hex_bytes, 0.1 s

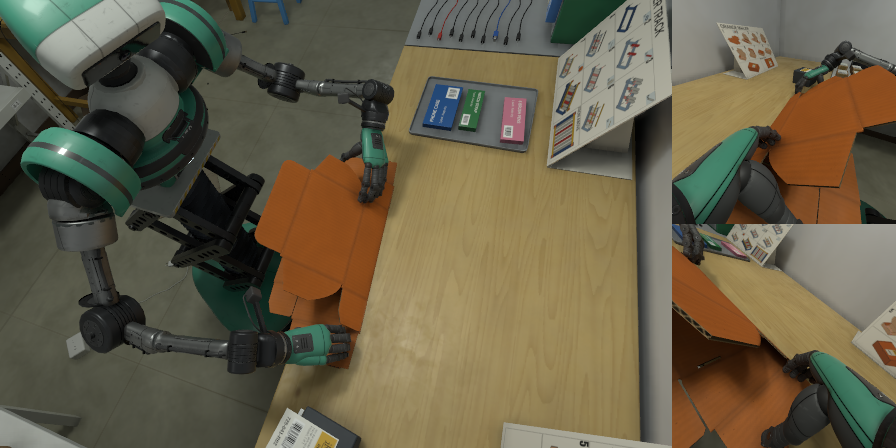R -167 871 232, 1 98 20, 99 -4 12, 84, tips 15 -2 124, 21 96 125, 4 97 125, -12 97 121, -28 97 106. L -86 818 614, -59 77 -25, -38 1 92, 96, tips 15 20 118, 21 -114 119, 5 -114 121, -12 -115 117, -28 -112 97. Base. Camera 889, -13 85 51, 99 15 0

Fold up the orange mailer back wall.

8008008008008008001BC8008008008008008008008008008008008008008008007BF7EF8477E478E83A000800800800800800800800800800800800800800800800800800800
